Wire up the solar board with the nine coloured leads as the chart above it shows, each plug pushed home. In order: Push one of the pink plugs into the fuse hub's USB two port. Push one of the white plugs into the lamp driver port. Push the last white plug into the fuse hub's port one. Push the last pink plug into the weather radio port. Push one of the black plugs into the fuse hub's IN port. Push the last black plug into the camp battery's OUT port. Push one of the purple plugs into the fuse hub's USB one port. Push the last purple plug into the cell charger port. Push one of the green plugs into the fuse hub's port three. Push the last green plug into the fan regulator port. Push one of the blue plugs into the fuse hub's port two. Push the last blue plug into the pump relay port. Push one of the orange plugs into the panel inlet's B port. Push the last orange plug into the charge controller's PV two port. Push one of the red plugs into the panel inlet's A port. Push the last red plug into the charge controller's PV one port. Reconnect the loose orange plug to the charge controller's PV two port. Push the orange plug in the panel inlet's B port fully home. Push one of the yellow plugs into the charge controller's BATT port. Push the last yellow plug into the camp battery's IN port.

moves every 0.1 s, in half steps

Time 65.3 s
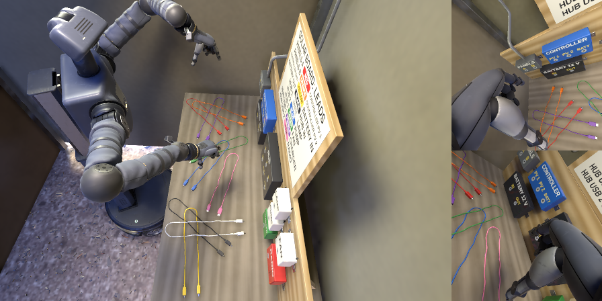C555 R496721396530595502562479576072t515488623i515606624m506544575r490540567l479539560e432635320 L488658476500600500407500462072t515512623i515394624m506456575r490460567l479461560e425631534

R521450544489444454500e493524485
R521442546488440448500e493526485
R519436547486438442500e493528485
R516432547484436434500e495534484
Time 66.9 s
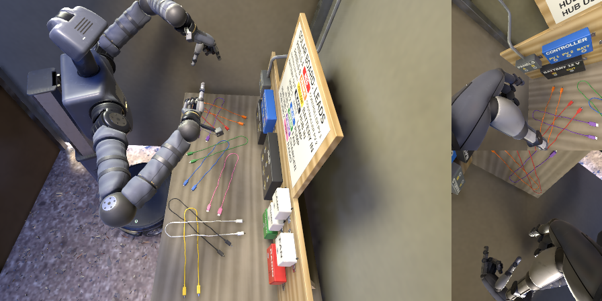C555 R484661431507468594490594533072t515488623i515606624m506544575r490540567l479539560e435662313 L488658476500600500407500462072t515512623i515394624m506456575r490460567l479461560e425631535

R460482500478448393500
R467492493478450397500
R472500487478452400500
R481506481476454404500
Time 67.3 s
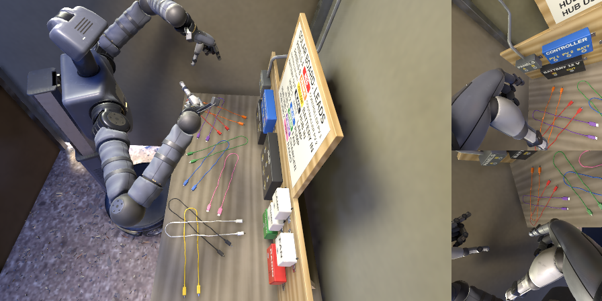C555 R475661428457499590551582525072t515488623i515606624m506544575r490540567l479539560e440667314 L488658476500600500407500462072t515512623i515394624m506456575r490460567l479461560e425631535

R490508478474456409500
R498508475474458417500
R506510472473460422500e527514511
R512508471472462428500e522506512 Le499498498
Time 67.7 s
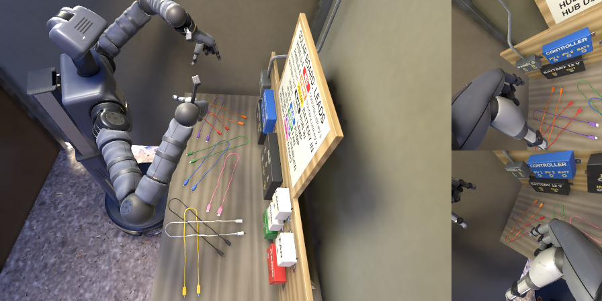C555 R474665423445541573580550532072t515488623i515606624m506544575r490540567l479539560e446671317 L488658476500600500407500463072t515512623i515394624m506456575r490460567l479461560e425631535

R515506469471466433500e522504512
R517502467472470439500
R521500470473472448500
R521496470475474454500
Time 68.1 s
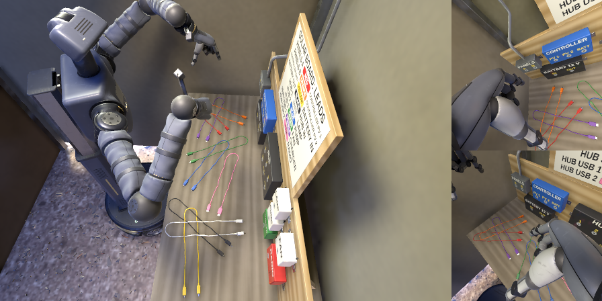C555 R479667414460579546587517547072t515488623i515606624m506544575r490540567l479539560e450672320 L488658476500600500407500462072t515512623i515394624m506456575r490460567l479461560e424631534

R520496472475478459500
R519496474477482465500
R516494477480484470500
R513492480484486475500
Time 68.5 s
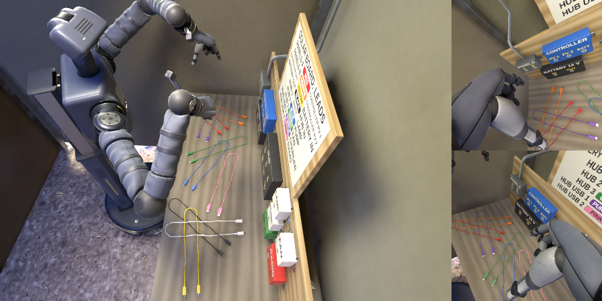C555 R484666408475592530583504555072t515488623i515606624m506544575r490540567l479539560e453672322 L488658476500600500407500462072t515512623i515394624m506456575r490460567l479461560e424631534

R511494483486490483500
R507496488490494488500
R506496494493496490500
R502498496
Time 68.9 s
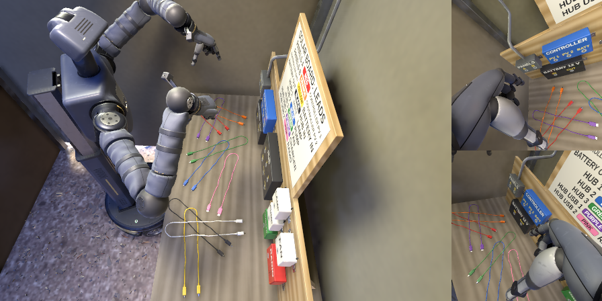C555 R486665405485597521580500560072t515488623i515606624m506544575r490540567l479539560e455672323 L488658476500600500407500462072t515512623i515394624m506456575r490460567l479461560e424631534

hold
hold
hold
R501502502 L498502501
R501514502e500510500 L498514501e501516502
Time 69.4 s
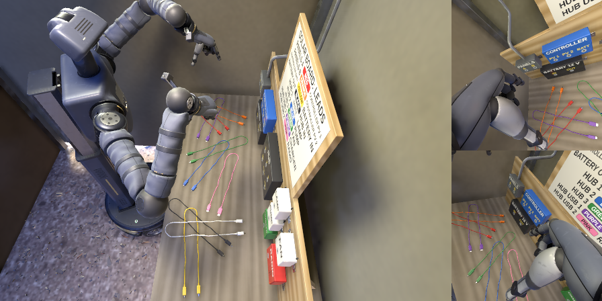C555 R486665405485597521580500560072t515488623i515606624m506544575r490540567l479539560e455672322 L488658476500600500407500462072t515512623i515394624m506456575r490460567l479461560e424631535

R498530501e500528500 L500530500e502534499
R497544499e499542498 L500546500e502546499
R500554500e495546496 L500552500e501548502
R500554500e492542495 L500552500e502548503
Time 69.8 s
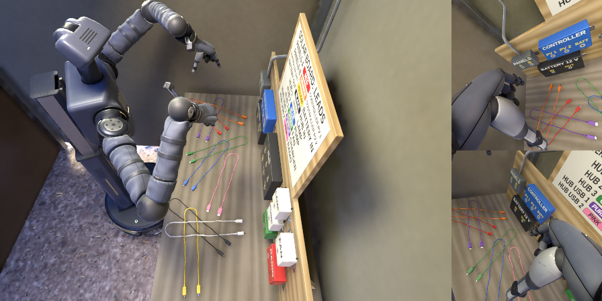C555 R486676405484597521580500560072t515488623i515606624m506544575r490540567l479539560e454679322 L488669476500600500407500463072t515512623i515394624m506456575r490460567l479461560e425639535

R500544500e496540498 L500544500e500542500
R500542500e500540500 L500542500e500542500
R500540500e501542502 L500540500e500542500
R500536500e505540504 L500536500e499538498
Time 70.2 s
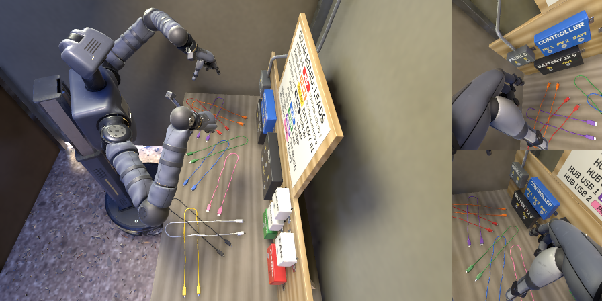C555 R486685405485597521580500560072t515488623i515606624m506544575r490540567l479539560e453688321 L488678476500600500407500462072t515512623i515394624m506456575r490460567l479461560e425649535

R500522500e513536508 L500522500e498530497
Re512518507
hold
hold
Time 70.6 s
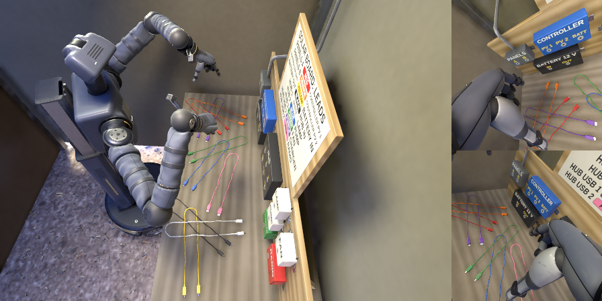C555 R486687405485597521580500560072t515488623i515606624m506544575r490540567l479539560e455693323 L488679476500600500407500462072t515512623i515394624m506456575r490460567l479461560e425653534

L498502501
hold
B500500499
B500500494
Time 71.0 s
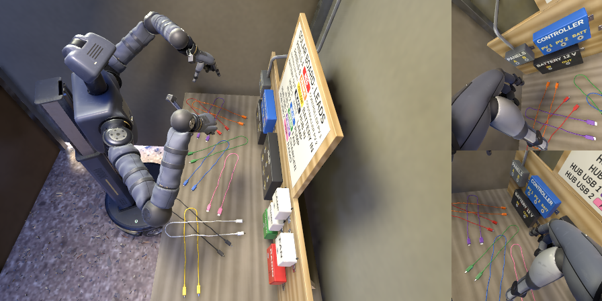C555 R486687405485597521580500560072t515488623i515606624m506544575r490540567l479539560e454693322 L488680476500600500407500463072t515512623i515394624m506456575r490460567l479461560e425653534

B500500487
B500500479
B500500472
R498500497 L501500497 B500500464
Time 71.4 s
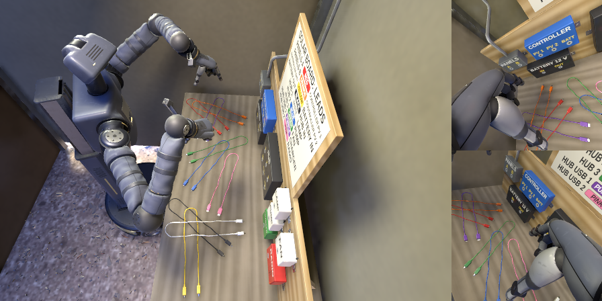C555 R484687397486597522584500554072t515488623i515606624m506544575r490540567l479539560e448693318 L491680468500600500405500469072t515512623i515394624m506456575r490460567l479461560e430653531

B500500458
R499500498 B500500452
L499500498 B500500446
B500500440
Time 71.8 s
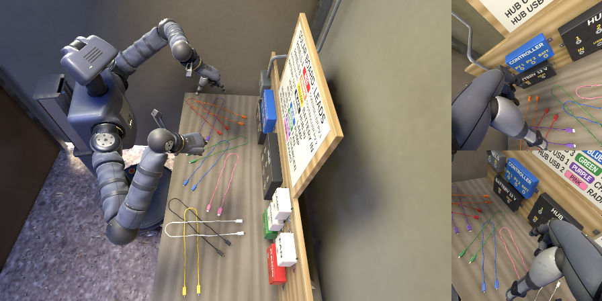C555 R477687380490597524591500541072t515488623i515606624m506544575r490540567l479539560e430693308 L494680449500600500401500484072t515512623i515394624m506456575r490460567l479461560e443653522

B500500435
B500500431
L499498498 B500500427
R497500499 B500500423
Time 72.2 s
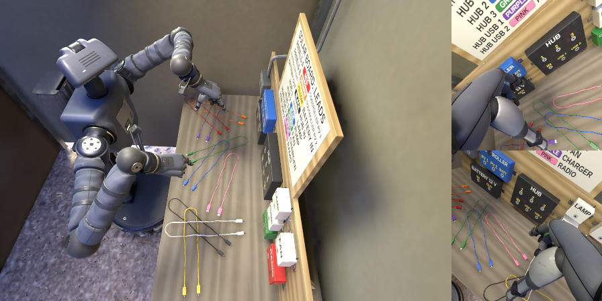C555 R465687362494597525597500524072t515488623i515606624m506544575r490540567l479539560e403693298 L495680426500600500400500502072t515512623i515394624m506456575r490460567l479461560e459653505

B500500420
B500500418
B500500416
B500500414
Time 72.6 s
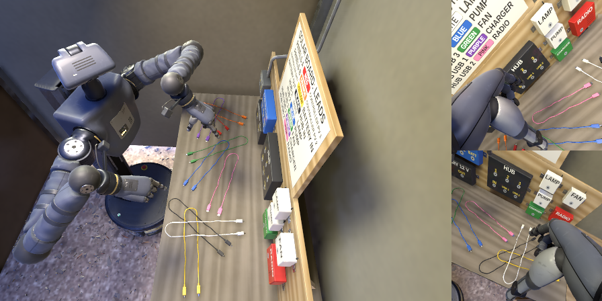C555 R441687339501597526600500497072t515488623i515606624m506544575r490540567l479539560e368693294 L487680392500600500404500529072t515512623i515394624m506456575r490460567l479461560e473653481

B500500414
B500500415
L498500501 B500500416
B500500417
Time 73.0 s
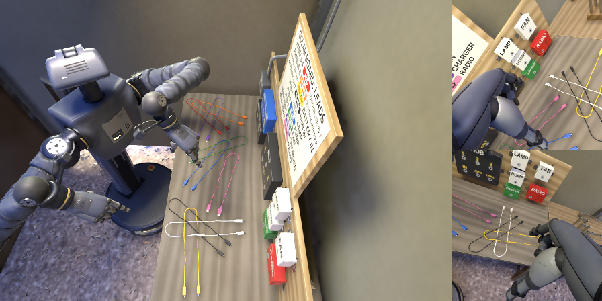C555 R414687324508597525596500472072t515488623i515606624m506544575r490540567l479539560e333693299 L473680364500600500415500552072t515512623i515394624m506456575r490460567l479461560e481653453

B500500419
B500500422
B500500426
B500500430
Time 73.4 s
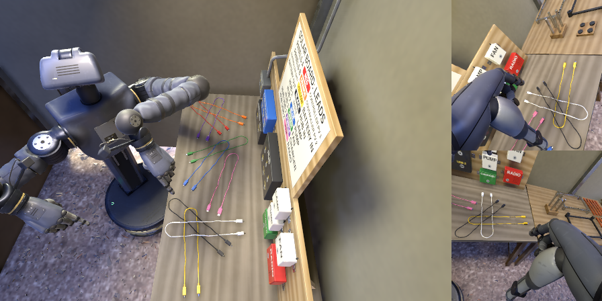C555 R391687317513597523588500453072t515488623i515606624m506544575r490540567l479539560e302693311 L456680345500600500427500568072t515512623i515394624m506456575r490460567l479461560e482653427

L501500502 B500500435
B500500440
B500500445
B500500451
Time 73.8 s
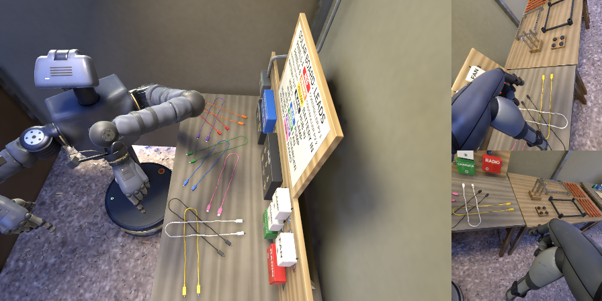C555 R366687315517597520577500436072t515488623i515606624m506544575r490540567l479539560e280693326 L436680329500600500442500582072t515512623i515394624m506456575r490460567l479461560e479653406

R503498501 B500500458
B500500465
L504500502 B500500471
B500500478
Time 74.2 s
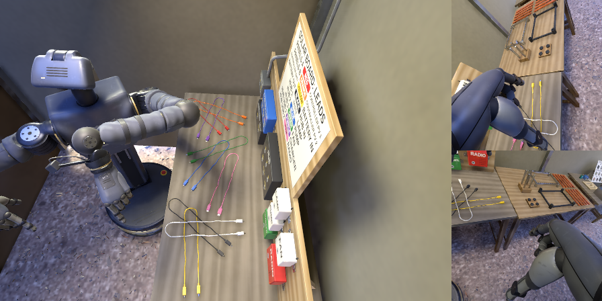C555 R355687316519597518570500429072t515488623i515606624m506544575r490540567l479539560e269693336 L425680323500600500451500587072t515512623i515394624m506456575r490460567l479461560e475653395

B500500486
R503500501 L503500501 B500500493
B506500498
B519500500
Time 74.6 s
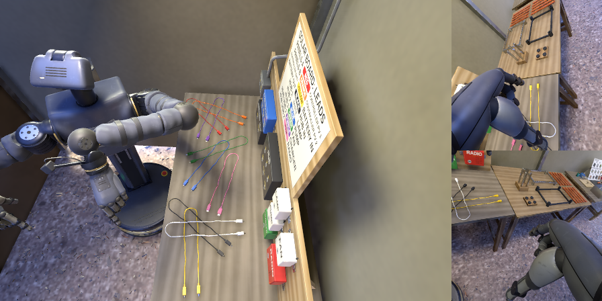C555 R353687316519597517569499427072t515488623i515606624m506544575r490540567l479539560e267693338 L424679322500600500452500588072t515512623i515394624m506456575r490460567l479461560e474653391

B535500501
B546500501
B551500500
L502502496 B549500500
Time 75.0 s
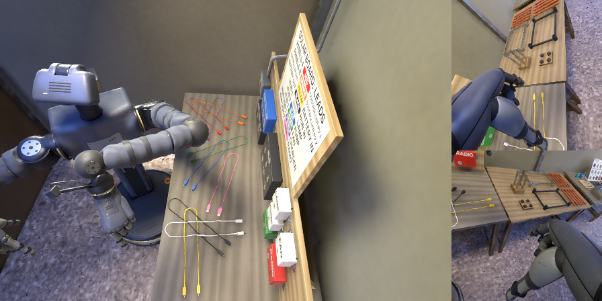C555 R363687297519597518569500427072t515488623i515606624m506544575r490540567l479539560e276693322 L434680303500600500452500588072t515512623i515394624m506456575r490460567l479461560e483653376

B539500500
B524500500
hold
hold
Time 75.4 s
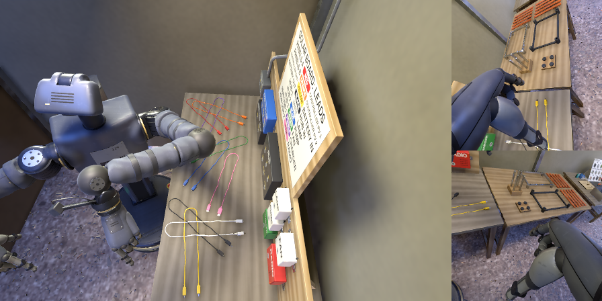C555 R367687289519597518569500427072t515488623i515606624m506544575r490540567l479539560e281693312 L438680295500600500452500588072t515512623i515394624m506456575r490460567l479461560e488653365

hold
hold
hold
hold
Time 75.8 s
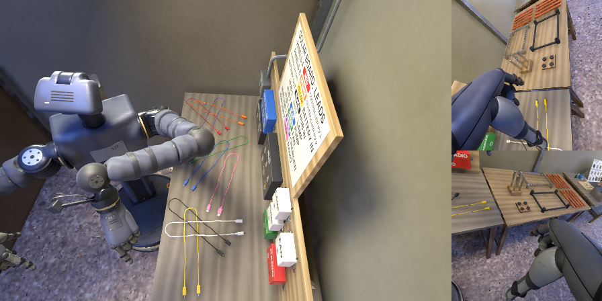C555 R367687290519597518569500427072t515488623i515606624m506544575r490540567l479539560e281693312 L438680296500600500452500588072t515512623i515394624m506456575r490460567l479461560e488653366

hold
hold
hold
L502500496498502501500
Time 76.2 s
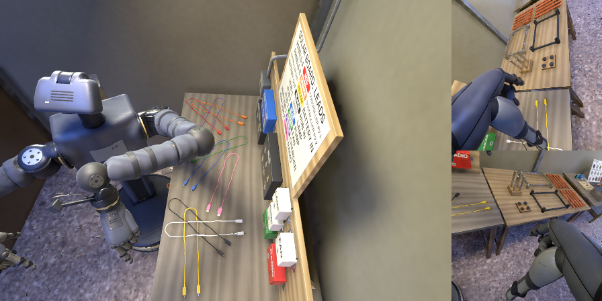C555 R367687290519597518569500427072t515488623i515606624m506544575r490540567l479539560e281693312 L438680296500600500452500588072t515512623i515394624m506456575r490460567l479461560e488653366

L503498491496504501500
L504494488492506498500
L505492482489510498500
L506490477484512498500
